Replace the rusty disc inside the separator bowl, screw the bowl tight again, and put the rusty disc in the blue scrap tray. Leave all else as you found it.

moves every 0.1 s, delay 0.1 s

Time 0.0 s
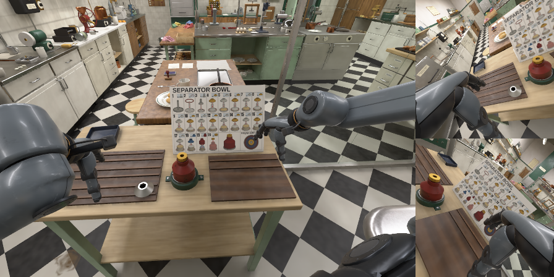C539 R552602369499600499456500590096t517487622i529606624m506607625r482607621e598505282 L435584321500600499545499411096t517513622i529394623m506393625r482393621e384571242 E474539

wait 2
Lr501511501
Lr504542495
Lr505563468
Lr504553449
Lr501525453
hold
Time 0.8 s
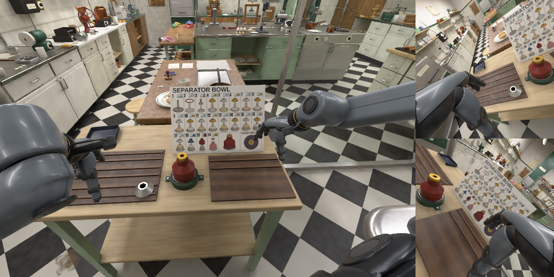C539 R552602369499600499456500590096t517487622i529606624m506607625r482607621e598505282 L435584321500600499545499411096t517513622i529394623m506393625r487455593e384571242 E474539

Lr500500492
Lr500500497
L499500499
L494502498498502499500
L485504496496504498500
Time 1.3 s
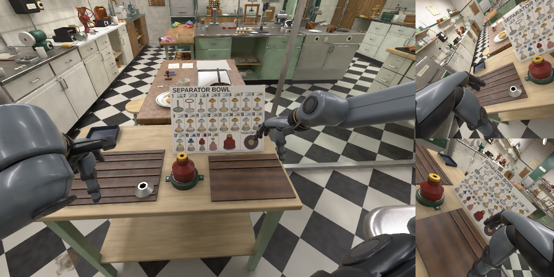C539 R552602369499600499456500590096t517487622i529606624m506607625r482607621e598505282 L435584320500600499544499410096t517513622i529394623m506393625r487460567e384571242 E474539

L476506492494507497500
L468507488492510496500e491504469
L462506484493512495500
L458504480494515494500
L458500476497517494500
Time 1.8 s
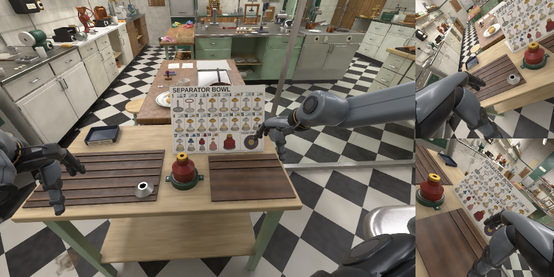C539 R552602369499600499456500590096t517487622i529606624m506607625r482607621e598505282 L419587313506599486527485405096t517513622i529394623m506393625r487460567e380573227 E474539

L459496474500518496500e495488450
L463491474503519498500e497480451
L469485476505519499500e500478456
L476482480506518501500e502478463
L482481484507517502500e504475471
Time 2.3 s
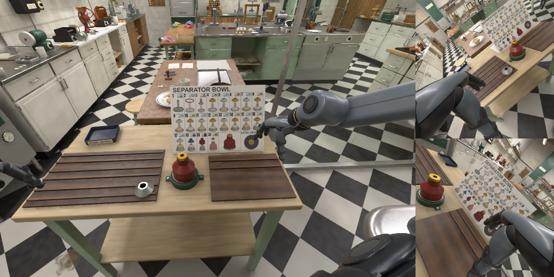C539 R552601369499600499456500590096t517487622i529606624m506607625r482607621e598505282 L400582300507599489491489401096t517513622i529394623m506393625r487460567e379565201 E474539

Re500499500 L489482489507515503500e504478477
L493484493507512503500e504479484
L497489495505508502500e502487489
L498492498503505501500e501491496
hold
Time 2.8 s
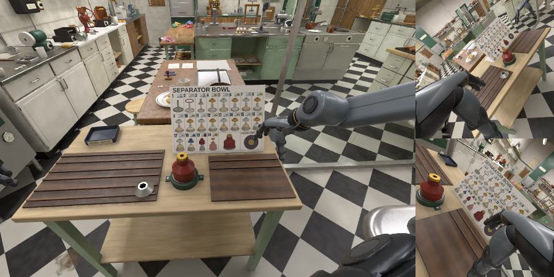C539 R552602369499600499456500590096t517487622i529606623m506607625r482607621e598505282 L395574296500600500469500405096t517513622i529394623m506393625r487460567e381555189 E474539

L500500500
hold
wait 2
R499499500
R497498502501500501500
R495497504502500503500
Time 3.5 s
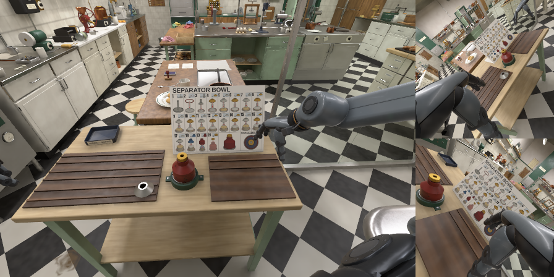C539 R552602369499600499456500590096t517487622i529606623m506607625r482607621e598505283 L395574295500600500468500405096t517513622i529394623m506393625r487460567e381554189 E474539

R492496505504500505500
R489495506505500506500
R485493508506500507500
R482491510506501508500
R479488512507501509500
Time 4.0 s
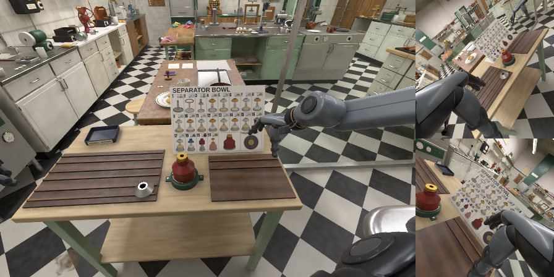C539 R546599372490599507456489589096t517487622i529606623m506607625r482607621e602509283 L395574295500600500468500405096t517513622i529394623m506393625r487460567e381554189 E474539

R475486512509500510500
R472484512509500511500
R468482512509500513500
R465480511510500513500
R460477510510500513500
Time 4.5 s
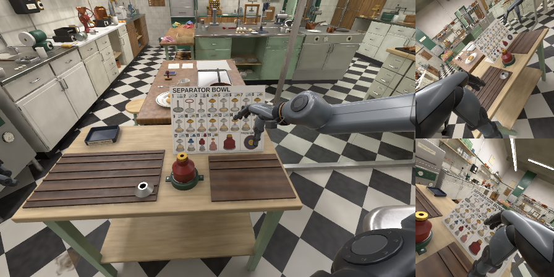C539 R531591379471593522461468586096t517487622i529606623m506607625r482607621e607518286 L395574295500600500468500405096t517513622i529394623m506393625r487460567e381554189 E474539

R457474509510500514500e505526518
R454471506510499514500e503528521
R451468504509500514500
R454466505508503515500
R460464506507506515500e490515526
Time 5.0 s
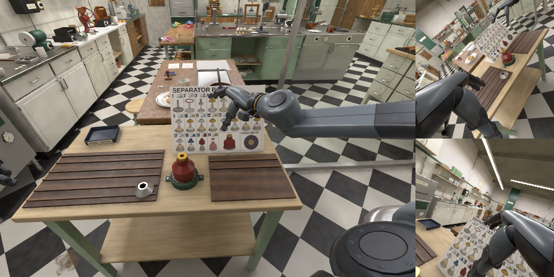C539 R507575383448577537473444578096t517487622i529606623m506607625r482607621e608531296 L395573295500600500468500405096t517513622i529394623m506393625r487460567e381554189 E474539

R467462507505510514500e486509526
R473465507502513513500e483505526
R477472505499515511500e480502526
R479476502498516508500e476497526
R481482498497516503500e475492524
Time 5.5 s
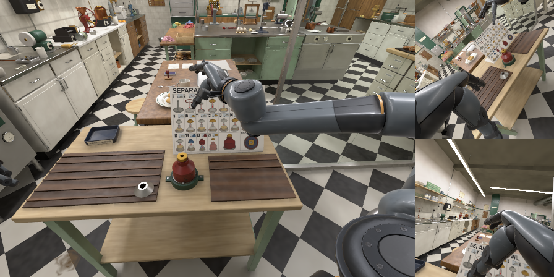C539 R489556387440561552503437577096t517487622i529606623m506607625r482607621e600536311 L395574295500600500468500405096t517513622i529394623m506393625r487460567e381554189 E474539

R482488494494516500500e470487523
R482498495488517500500e465483523
R482509500482517501500e461481521
R482517504479516503500e461480517
R482521502477516504500e461480513
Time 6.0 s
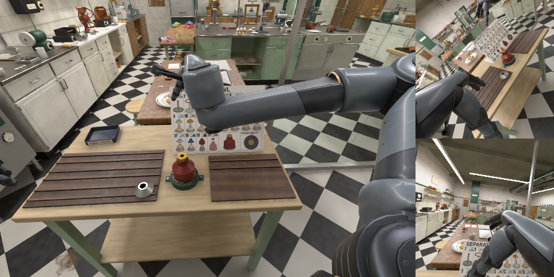C539 R479553386455569556530452583096t517487622i529606623m506607625r482607621e583528323 L395573296500600500468500405096t517513622i529394623m506393625r487460567e381554189 E474539

R483521498478516503500e462479509
R485518492479516502500e462479505
R487515486480516500500e463479502
R488513481482516499500e463478498
R489510478484517498500e462476494
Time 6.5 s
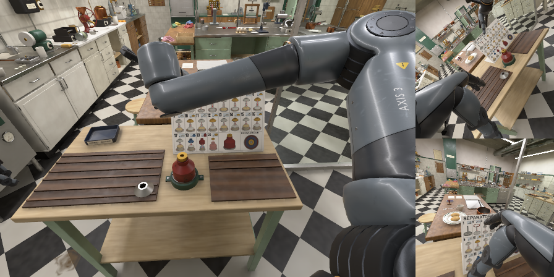C539 R471564383466587536557488582096t517487622i529606623m506607625r482607621e562517327 L395573295500600500468500405096t517513622i529394623m506393625r487460567e381554189 E474539

R492506476485517497500e464477491
R493503472486517496500e466478489
R494501470488516496500e467479486
R495499469489515496500e470480484
R496497469490515495500e472482483
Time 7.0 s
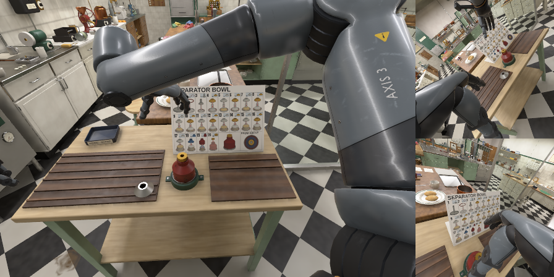C539 R467568368480596521580504560096t517487622i529606623m506607625r482607621e543505321 L395574295500600500468500405096t517513622i529394623m506393625r487460567e381554189 E474539

R496495469491514495500e474484482
R496494468492513496500e476486481
R496494469493512496500e478487481
R496494471494511496500e480488482
R497494473495510497500e483490483
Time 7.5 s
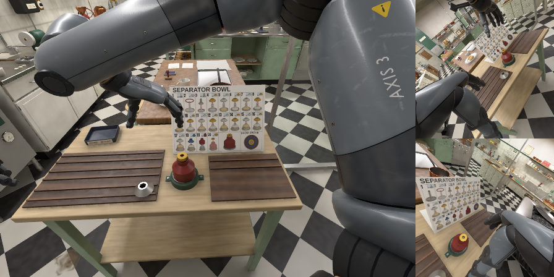C539 R465565350492599509593504536096t517487622i529606623m506607625r482607621e530496311 L395573295500600500468500405096t517513622i529394623m506393625r487460567e381554189 E474539

R497494475495509497500e485492484
R497494478496508498500e487494486
R497495481496507498500e489495487
R497495484497505498500e490496489
R498496487498504498500e493497491
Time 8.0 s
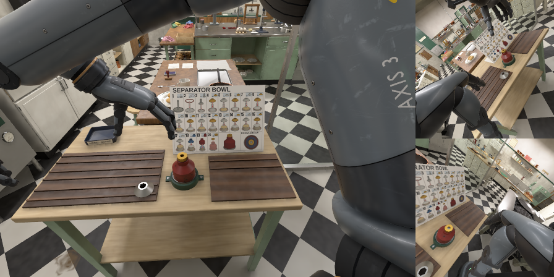C539 R464562337498600503598502520096t517487622i529606623m506607625r482607621e522491302 L395574295500600500468500405096t517513622i529394623m506393625r487460567e381554189 E474539

R499497490498503499500e495498493
R499499493499502500500e497499496
R500499497500501500500e498499498
hold
R500500500
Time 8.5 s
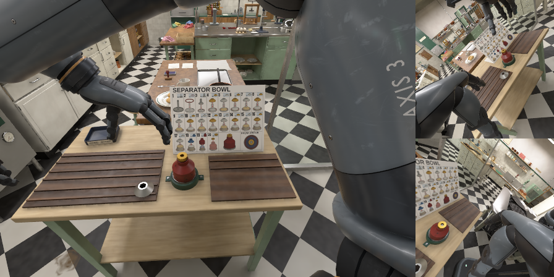C539 R463561332500600501599500515096t517487622i529606623m506607625r482607621e520490299 L395573295500600500468500405096t517513622i529394623m506393625r487460567e381554189 E474539

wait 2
B500500502
B500500508
B500500519
B500500531
L498500498 B500500541
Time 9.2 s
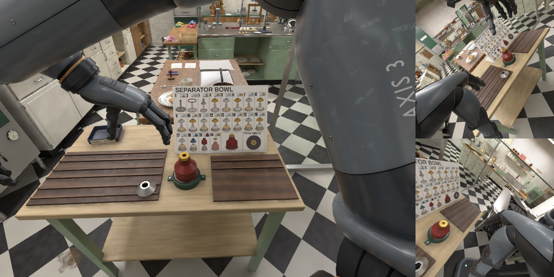C539 R463561332500600500599500515096t517487622i529606623m506607625r482607621e519490298 L395573295500600500468500405096t517513622i529394623m506393625r487460567e381554188 E474539

R498499498 B500500550
B500500558
B500500565
L500499499 B500500571
R500500499 B500500575
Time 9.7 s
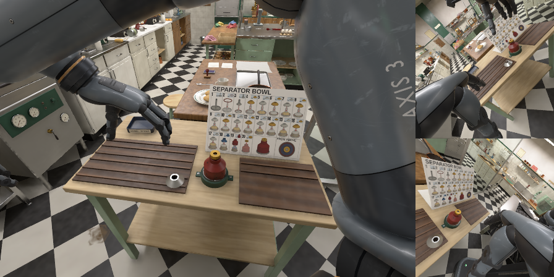C539 R463561332500600500599500515096t517487622i529606623m506607625r482607621e519490299 L395574295500600500468500405096t517513622i529394623m506393625r487460567e381554188 E474539

L500500499 B500500578
B500500580
B500500580
B500500577
B500500574
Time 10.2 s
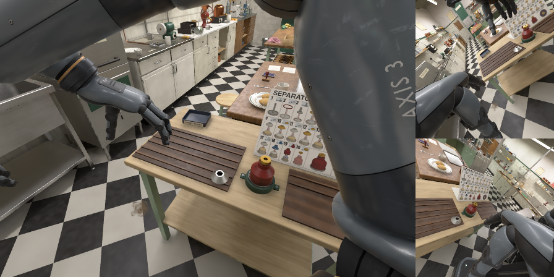C539 R463561332500600500599500515096t517487622i529606623m506607625r482607621e519490299 L395574295501600500468500405096t517513622i529394623m506393625r487460567e381555188 E474539

B500500568
B500500562
B500500554
B500500545
B500500536
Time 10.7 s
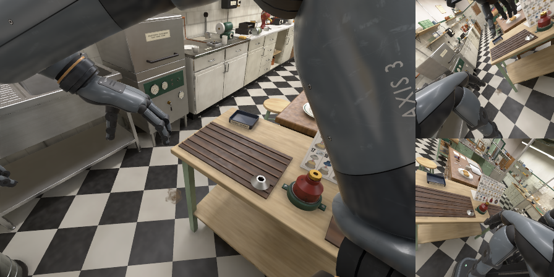C539 R463561332500600500599500515096t517487622i529606623m506607625r482607621e519490299 L395574295501600500468500405096t517513622i529394623m506393625r487460567e381555189 E474539

R502500501 L502500501 B500500525
B500500514
L502499502 B502500504
B510500499
R501500502 B522500499
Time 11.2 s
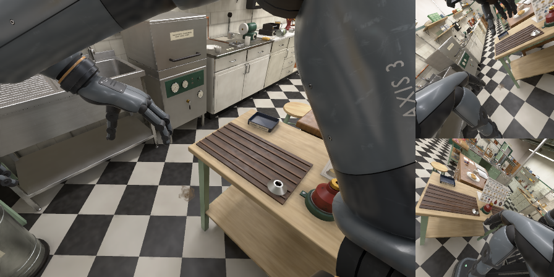C539 R463561332500600501599500515096t517487622i529606623m506607625r482607621e519490299 L395573296500600500468501405096t517513622i529394623m506393625r487460567e381554189 E474539

L498502503 B535500499
L497504505499500500500 B545500499
B554500499
B560500500
B562500500
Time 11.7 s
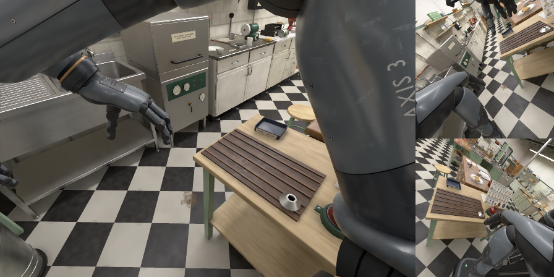C539 R463561332500600501599500515096t517487622i529606623m506607625r482607621e520490299 L395574295500600500468500405096t517513622i529394623m506393625r487460567e381554189 E474539

L500499500 B561500500
B557500500
B552500500
B543500500
R501499497500500500500 B533500500
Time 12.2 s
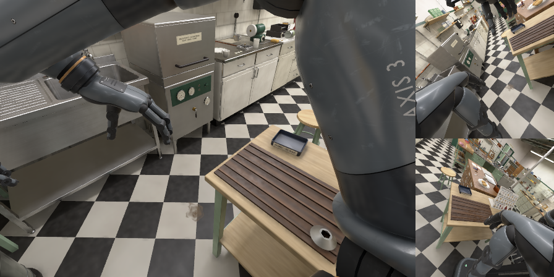C539 R464561332500600500599500515096t517487622i529606623m506607625r482607621e520490298 L395574295500600500468500405096t517513622i529394623m506393625r487460567e381554188 E474539

B520500500
B508500499
B501500496
B499500489
B499500481
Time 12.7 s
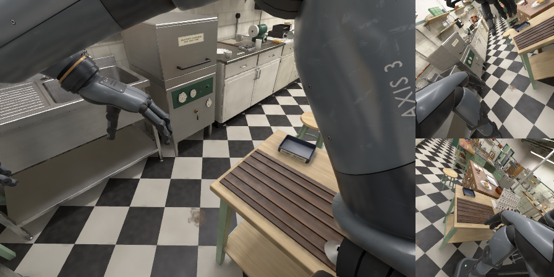C539 R463561332500600500599500515096t517487622i529606623m506607625r482607621e520490299 L395573295500600500468500405096t517513622i529394623m506393625r487460567e381554189 E474539

B500500473
R501501504 L500501504 B500500467
B500500461
B500500455
R502499498 L502499499 B500500449
